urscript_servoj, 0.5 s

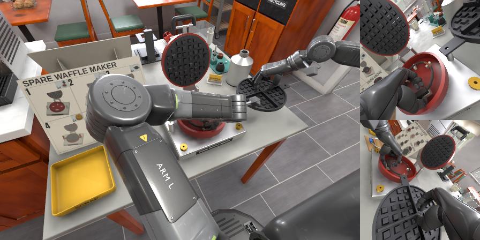R joints 135 67 -124 108 110 -48 -11, 500 -267 937, 2 2 -100, 71 70 3, 15, tips 15 33 124, 24 64 125, 7 62 125, -10 43 56, -22 42 51. L joints 121 15 -114 114 65 -72 106, 469 -6 868, 0 0 -100, -100 0 0, 28, tips 15 -25 125, 24 -68 125, 6 -69 125, -10 -40 66, -22 -39 60. Torso joints 194. Base. Camera 133 266 1394, 59 -25 -77, -39 -92 0
servoj([2.3547, 1.1653, -2.1577, 1.8799, 1.9184, -0.8387, -0.1929]) # right
rq_move(215) # right
set_thumb([0.015, 0.033, 0.124]) # right
set_index([0.024, 0.064, 0.125]) # right
set_middle([0.007, 0.062, 0.125]) # right
set_ring([-0.010, 0.043, 0.056]) # right
set_little([-0.022, 0.042, 0.051]) # right
servoj([2.1132, 0.2551, -1.9826, 1.9919, 1.1363, -1.2601, 1.8566]) # left
rq_move(180) # left
set_thumb([0.015, -0.025, 0.125]) # left
set_index([0.024, -0.068, 0.125]) # left
set_middle([0.006, -0.069, 0.125]) # left
set_ring([-0.010, -0.040, 0.066]) # left
set_little([-0.022, -0.039, 0.060]) # left
set_torso([0.194])
set_base([0.000, 0.000, 0.0000])

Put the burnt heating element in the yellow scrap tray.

servoj([2.3601, 1.1647, -2.1551, 1.8792, 1.9210, -0.8456, -0.1909]) # right
rq_move(254) # right
set_thumb([0.018, 0.062, 0.112]) # right
set_index([0.023, 0.052, 0.122]) # right
set_middle([0.005, 0.047, 0.117]) # right
set_little([-0.021, 0.041, 0.052]) # right
servoj([2.1177, 0.2562, -1.9835, 1.9966, 1.1386, -1.2597, 1.8590]) # left
rq_move(208) # left
set_thumb([0.015, -0.031, 0.125]) # left
set_index([0.024, -0.063, 0.125]) # left
set_middle([0.006, -0.065, 0.125]) # left
set_ring([-0.010, -0.040, 0.065]) # left
set_little([-0.021, -0.039, 0.060]) # left
set_base([0.000, 0.000, -0.0003])
